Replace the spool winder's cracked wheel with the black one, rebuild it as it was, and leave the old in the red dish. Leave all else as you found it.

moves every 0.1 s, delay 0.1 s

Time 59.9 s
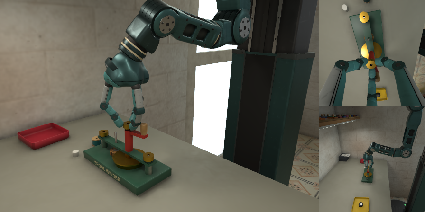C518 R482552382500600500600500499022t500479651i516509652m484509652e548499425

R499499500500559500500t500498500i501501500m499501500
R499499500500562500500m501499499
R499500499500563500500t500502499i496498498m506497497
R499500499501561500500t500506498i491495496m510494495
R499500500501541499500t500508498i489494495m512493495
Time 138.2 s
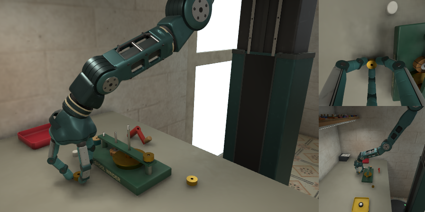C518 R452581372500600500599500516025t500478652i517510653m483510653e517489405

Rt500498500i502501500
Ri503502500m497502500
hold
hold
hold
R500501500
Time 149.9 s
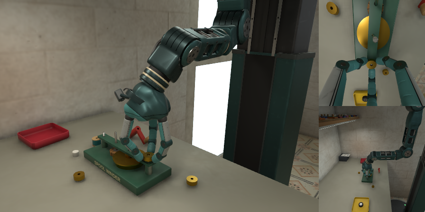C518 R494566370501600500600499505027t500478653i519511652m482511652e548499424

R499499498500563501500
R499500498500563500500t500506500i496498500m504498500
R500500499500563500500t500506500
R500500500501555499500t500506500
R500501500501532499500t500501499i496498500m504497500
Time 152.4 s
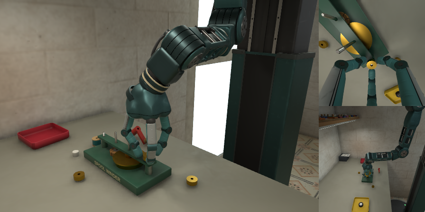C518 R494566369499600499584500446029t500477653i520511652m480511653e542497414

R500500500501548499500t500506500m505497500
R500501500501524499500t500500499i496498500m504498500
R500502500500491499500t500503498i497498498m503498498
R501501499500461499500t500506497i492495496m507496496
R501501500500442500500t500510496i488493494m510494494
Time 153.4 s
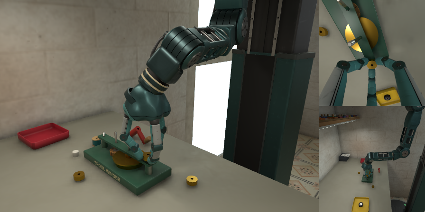C518 R494566369501600501598499521020t500481652i516509652m485509652e549499425

R501500501499455500500
R500500500499468500500
R500500500499485501500
hold
hold
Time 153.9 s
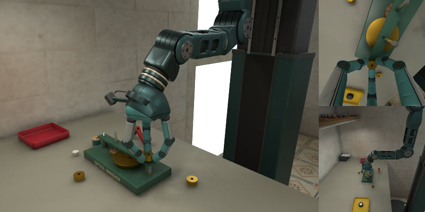C518 R494566369500600500579500562020t500482652i516509652m485509652e552499428

R500499500t500505498i493496497m506496497
R500498500500503499500t500501499i498499499m501499499
R500498501500517499500t500499500i501500500m499500500
R500499500500534500500t500499500i501501500m499501500
R501499500500545500500t500499500i502501500m499501500
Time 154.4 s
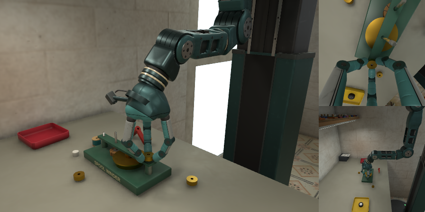C518 R494566370501600500591499542024t500480652i517510652m483510652e551499427

R500499499500554500500t500498500i502501500m498501500
R499500499500560500500t500497500i503502500m497501500
R499500499500563501500
R499500499501564500500t500504500i496498500m503498500
R500500499501563500500
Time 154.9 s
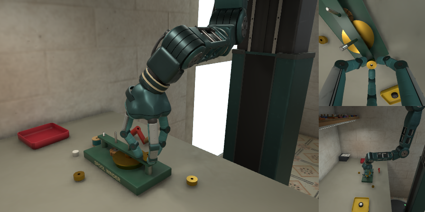C518 R494566370500600499583500444029t500477652i520511653m481511652e543498415

R500500499501556499500t500505500
R500500500500534499500t500501500i495497500m504498500
R500501500500505499500t500504498i496498498m503498498
R500501500500472500500t500507497i491495495m507496496
R500501500500448500500t500507497m507496496
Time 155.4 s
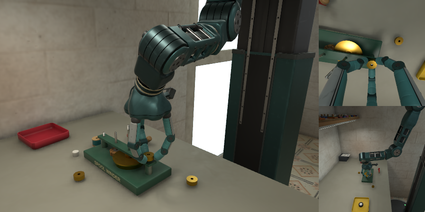C518 R494566369500600500557500418021t500481652i516509653m484509652e539496409

R500501500500438500500
R500500500500436500500t500507497i491495495m508495496
R500500500499436500500t500508497i490494495m509495496
R500500500499439500500t500508496m510494495
R500500500499446501500
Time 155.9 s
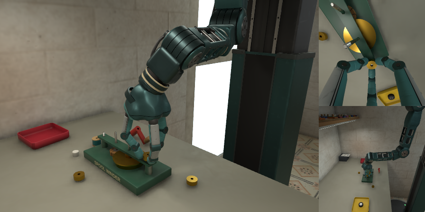C518 R494566369501600500599499514020t500481652i516509652m484509652e549499425

R501500500499453501500
R500500500499462501500i489494495
R500500500500479500500
R500500500500493500500
R500500500500499500500
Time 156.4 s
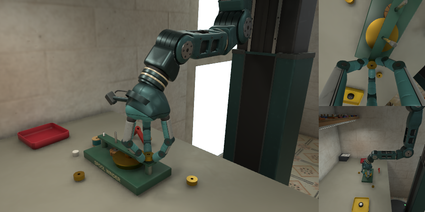C518 R494566369500600500579500562020t500482652i516509652m484509652e552499428

hold
hold
R500499500t500505498i493496497m506497497
R500498500500503500500t500501500i499499500m501499500
R501498500500518500500t500499500i501500500m499500500
R501499500500534500500t500499500i501501500m499501500
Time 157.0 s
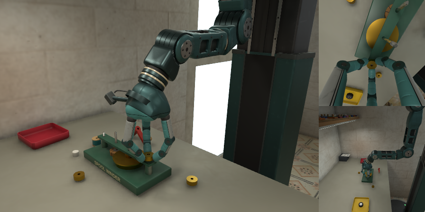C518 R494566370500600500584500554023t500480652i517510653m483510652e552499428

R500500499500545500500t500498499i502501499m498501499
R500500499500554500500t500498500i502501500m498501500
R499499499500560500500t500498500i503501500m498501500
R499500499500563500500t500498500
R499500499501564500500t500503500i497498500m502499500
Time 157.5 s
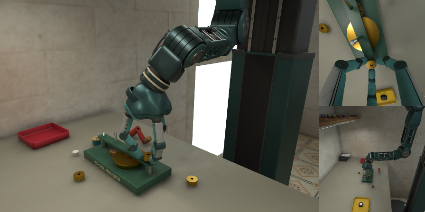C518 R494566370500600499597500474028t500477652i519511652m481511652e545498419

R500500499501564500500t500504500m504498500
R500499499501556500500i496497500
R500501500500533499500t500499500i498499500m504498500
R500502500500505499500t500501499i496498498m502499499
R500502500500472499500t500505498i492495496m505497497
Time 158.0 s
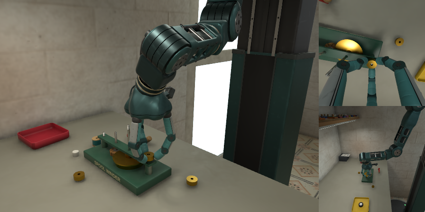C518 R494566369499600500545500410023t500479652i517510653m484509653e538496408

R501501501500449499500m505497497
R500500501500438500500t500506498m506497497
R500500501500437500500t500506498i491495496m507496497
R500500501499436500500t500507497i490494495m508495496
R500500500499439500500t500508497i489494495m509495496
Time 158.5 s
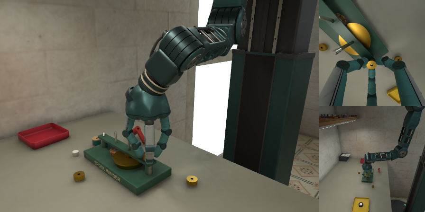C518 R494566369501600501600499492021t500481652i516509652m485509652e547499422

R500500500499446501500
R500500500499452501500
R499500500499462500500t500505498i493496497m505497497
R499499500499479500500t500501500i499499500m501500500
R499498500499500500500t500499500i501500500m499500500
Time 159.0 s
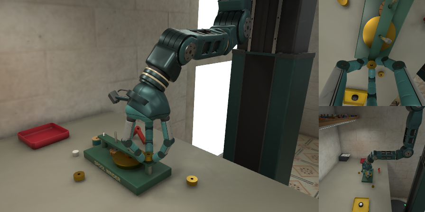C518 R494566370500600501580499560021t500481652i516509652m485509652e552499428

R500499500500522500500t500498500i501501500m499501500
R500499499500537500500t500498499i502501499m498501499
R500500499500548500500t500497499i502501499m498501499
R499500500500556500500t500498500i502501500m498501500
R499500500500562500500
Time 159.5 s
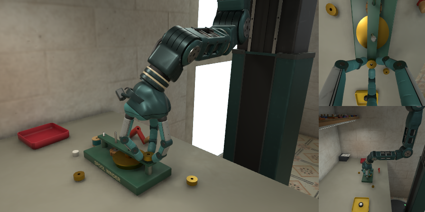C518 R494566370501600500600499501028t500477652i519511652m482510651e548499424

R499499499501563500500i502501501m498501501
R500500499501564500500t500504500i496498500m503498500
R500500499501563500500m503498500
R500500500501550500500t500504500m504498500
R500501500500526499500t500504501i499500500m503498501
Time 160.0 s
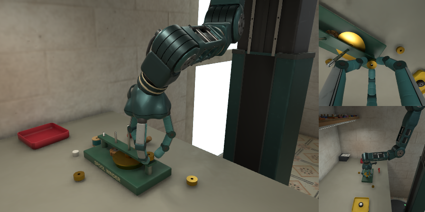C518 R494566369499600500555501417024t500480652i517510653m483510652e538496408

R500502500500495499500t500504500m499500500
R501501500500464499500t500502499i495497498m503498498
R501501500500444499500t500505497i490494496m508496496
R501500500500437500500t500507496i488493494m510494495
R500500500499436500500t500508496m511494495
